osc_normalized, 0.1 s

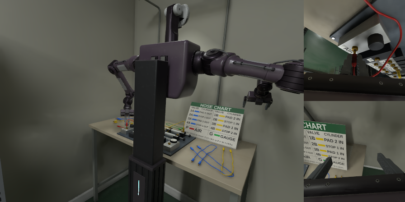R 479 -377 1170, 68 18 -71, 26 -97 0, 110. L 155 453 935, -41 -42 -81, 71 -70 0, 11. Base. Camera -677 -467 1339, 77 62 -16, 63 -78 4

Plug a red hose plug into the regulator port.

[0.000, 0.000, 0.000, 0.000, 0.000, 0.000, -1.00, 0.000, 0.000, -0.015, 0.000, 0.000, 0.000, 0.99, 0.000, 0.000, 0.000]
